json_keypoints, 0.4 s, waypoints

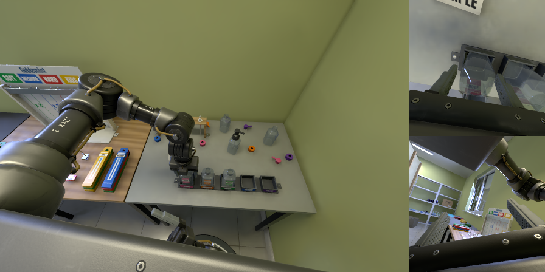R 155 172 264, 14 85 50, 78 -41 47, 110. L 415 138 82, 0 0 -100, 10 -100 0, 72. Base. Head 9 51. Camera 126 12 721, 63 10 -77, 15 -99 0
{"right": {"points": [137.9, 69.6, 204.0, 104.2, 198.4, 233.9, 205.9, 145.2, 294.9]}, "left": {"points": [415.4, 136.9, 201.9, 419.7, 91.9, 81.6, 410.9, 183.1, 82.1]}, "base": [0.0, 0.0, 0.000], "head": [0.154, 0.882]}

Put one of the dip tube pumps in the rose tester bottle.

{"right": {"points": [137.7, 69.7, 204.1, 104.1, 198.5, 234.1, 205.8, 145.3, 295.1]}, "left": {"points": [415.4, 136.4, 234.0, 419.8, 91.6, 113.7, 410.9, 182.7, 114.3]}}
